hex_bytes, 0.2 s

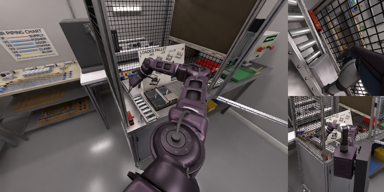R -69 416 508, -22 94 25, -80 -2 -60, 47, tips 13 -2 104, 12 80 106, 5 37 62, -8 33 55, -17 33 50. Base. Head -60 43. Camera 513, 0 68 73, 100 0 0

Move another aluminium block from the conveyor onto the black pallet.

824803877800800800690800800800800800800800800800800800800800800800800800800800800
